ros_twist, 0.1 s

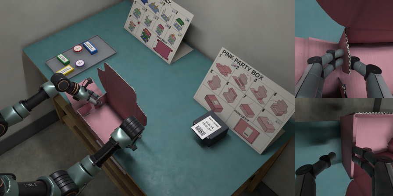R 571 -136 80, 9 36 -93, -3 93 36, 35, tips 0 -26 145, 12 27 146, -12 25 146. L 612 139 42, 56 -27 -79, -17 -96 22, 0, tips 0 8 145, 12 -7 146, -12 -7 146. Base. Camera 211 -714 1231, 40 48 -79, 77 -64 0

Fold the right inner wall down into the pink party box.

right_twist: {linear: {x: 0.006, y: 0.014, z: 0.094}, angular: {x: 0.06, y: 0.12, z: -0.21}}
right_gripper: {position: 0.054}
right_thumb: {thumb_x: 0.000, thumb_y: -0.085, thumb_z: 0.000}
right_index: {index_x: 0.000, index_y: 0.099, index_z: 0.000}
right_middle: {middle_x: 0.000, middle_y: 0.094, middle_z: 0.000}
left_twist: {linear: {x: -0.007, y: 0.003, z: 0.058}, angular: {x: 0.00, y: 0.00, z: 0.00}}
left_gripper: {position: 0.000}
left_thumb: {thumb_x: 0.000, thumb_y: 0.029, thumb_z: 0.010}
left_index: {index_x: 0.000, index_y: -0.027, index_z: 0.005}
left_middle: {middle_x: 0.000, middle_y: -0.022, middle_z: 0.005}
cmd_vel: {linear: {x: 0.000, y: 0.000}, angular: {z: 0.00}}
